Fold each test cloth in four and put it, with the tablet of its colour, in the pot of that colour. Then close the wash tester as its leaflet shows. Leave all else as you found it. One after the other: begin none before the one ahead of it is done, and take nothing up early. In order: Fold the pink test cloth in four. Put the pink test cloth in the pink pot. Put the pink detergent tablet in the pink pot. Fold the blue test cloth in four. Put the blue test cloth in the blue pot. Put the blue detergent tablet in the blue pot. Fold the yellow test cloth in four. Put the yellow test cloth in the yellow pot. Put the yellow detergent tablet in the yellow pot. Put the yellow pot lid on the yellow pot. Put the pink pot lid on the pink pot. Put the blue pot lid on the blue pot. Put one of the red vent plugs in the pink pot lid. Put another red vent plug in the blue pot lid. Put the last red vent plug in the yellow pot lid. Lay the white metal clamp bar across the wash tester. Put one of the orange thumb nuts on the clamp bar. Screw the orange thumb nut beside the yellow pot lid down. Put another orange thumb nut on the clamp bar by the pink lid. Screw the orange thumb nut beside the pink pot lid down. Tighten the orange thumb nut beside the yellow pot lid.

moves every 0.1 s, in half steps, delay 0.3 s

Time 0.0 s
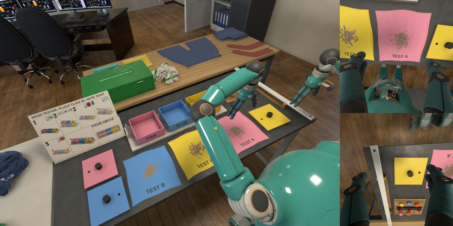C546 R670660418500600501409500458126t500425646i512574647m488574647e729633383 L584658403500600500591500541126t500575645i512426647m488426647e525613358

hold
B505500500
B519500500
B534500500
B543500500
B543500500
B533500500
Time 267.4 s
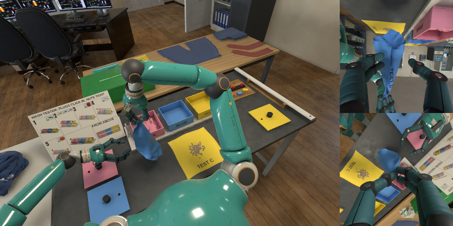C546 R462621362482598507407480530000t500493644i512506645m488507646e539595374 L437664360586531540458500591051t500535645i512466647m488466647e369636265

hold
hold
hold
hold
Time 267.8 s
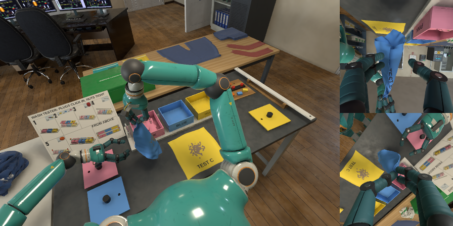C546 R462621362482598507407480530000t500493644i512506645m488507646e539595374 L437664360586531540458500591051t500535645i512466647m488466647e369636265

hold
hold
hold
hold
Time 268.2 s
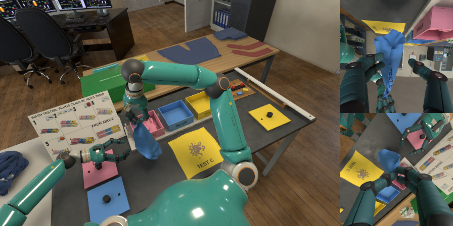C546 R462621362482598507407480530000t500493644i512506645m488507646e539595374 L437664360586531540458500591051t500535645i512466647m488466647e369636265

hold
hold
hold
hold
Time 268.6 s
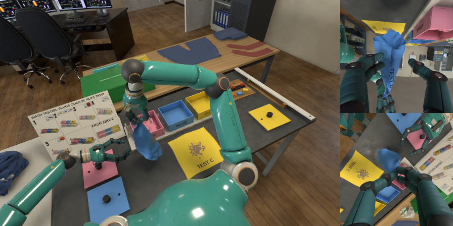C546 R462621362482598507407480530000t500493644i512506645m488507646e539595374 L437664360586531540458500591051t500535645i512466647m488466647e369636265

hold
R500500500500502500500
R500500500500506502500e498506506
R502500502498514502500e495512512 L500502500
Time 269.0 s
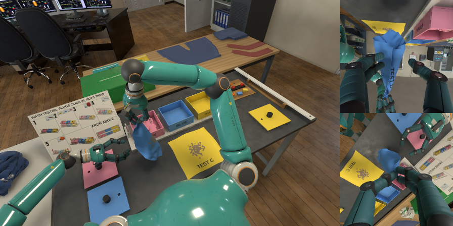C546 R462621362482598507407480530000t500493644i512506645m488507646e539595374 L437664360586531540458500591051t500535645i512466647m488466647e369636265

R502500504496520502500 Lt500501500
R500500504494524502500 L500504500
R502500504494526502500
R502500504496528502500 L498502498
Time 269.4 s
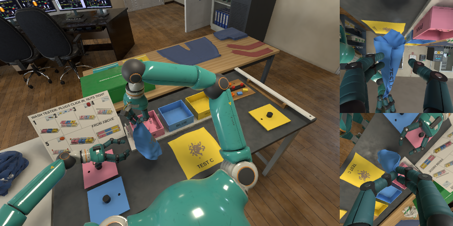C546 R462621363481598507410480539000t500493644i512506645m488507646e539597375 L437664360586531540458500591052t500535645i512466647m488466647e369636265

R500500504496528502500 L498502500i500499500m500499500
R500500504494528502500 L498504500
R500500504494528502500
R500500504496528502500 L500502500
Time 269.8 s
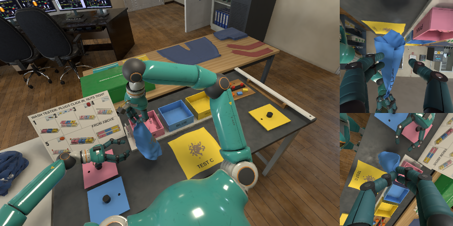C546 R462621364481598507420480557000t500493644i512506645m488507646e539596375 L437665360586531540458500591052t500536645i512466647m488466647e369636265

R500500504496528502500e496506504 L500502498t500501500i500499500m500499500
R500500504494528502500 L498502498
R500500506494528502500 L498502500
R500498504494528502500 L498502500
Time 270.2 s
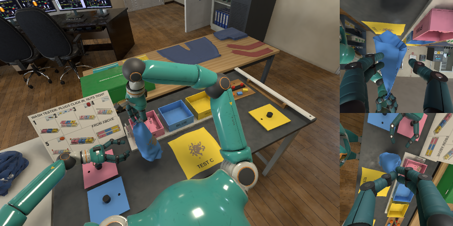C546 R462621364481598507435482573000t500493644i512506645m488507646e540596375 L437665360586531540458500591053t500536645i512465647m488465647e369636265

R500500504494528502500 L500504500t500501500i500499500m500499500
R498500504496528502500
R498500506496528502500 L498502500
R498500504494528502500 L498502498
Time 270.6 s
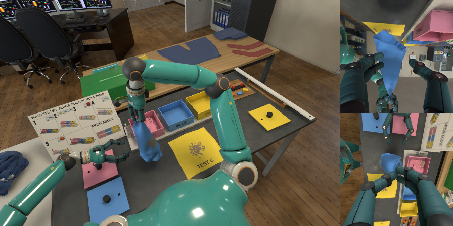C546 R462621365481598507452485586000t500493644i512506645m488507646e540596375 L437666360586531540458500591054t500536645i512465647m488465646e369636265

R498500504494528502500e494508508 L498504500t500501500i500499500m500499500
R498500506496528502500 L500504500
R498500506496528502500
R498500504494528502500 L500502498
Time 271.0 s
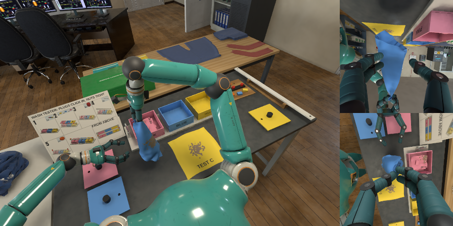C546 R462621366481598507472488595000t500493644i512506645m488507646e539596375 L436666360586531540458500591056t500537645i512464647m488464646e369636265

R498500504494528502500 L498502498t500501500i500499500m500499500
R498500506496526502500 L498504500
R498500506496528502500
R498500506494528502500 L500502500
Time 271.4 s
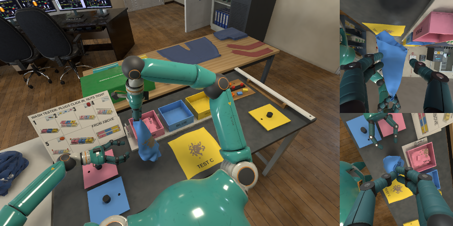C546 R461621368481598507493492599000t500493644i512506645m488507646e539596375 L436667360586531540458500591057t500538645i512464646m488464646e369636265

R498500504494528502500 L498502500t500501500i500499500m500499500
R498500506494528502500 L498504500
R498500506496528502500
R498500506496524502500 L500502498
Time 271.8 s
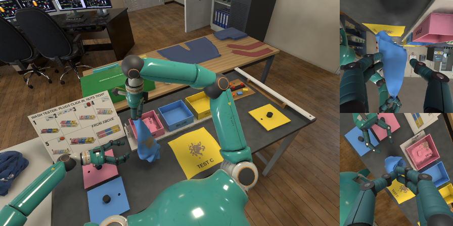C546 R461621369481598507514496599000t500493644i512506645m488507646e539596374 L436668360586531540458500591058t500538645i512463646m488463646e369636265

R498500504496520502500 L500502498
R498500504498516502500
R498500502498510500500
R500500500
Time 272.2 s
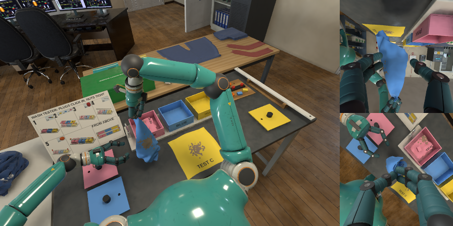C546 R460621370481598507532500595000t500493644i512506645m488507646e539595374 L436668359586531540458500591059t500539645i512463646m488463646e369636264

hold
hold
hold
hold
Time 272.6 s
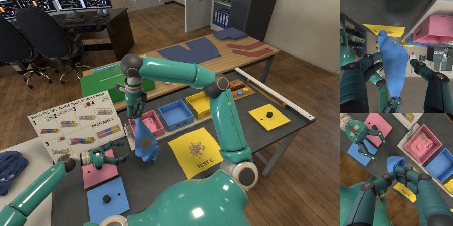C546 R460621370481598507537500593000t500493644i512506645m488507646e539595374 L436668360586531540458500591059t500539645i512463646m488463646e369636264

hold
hold
hold
hold
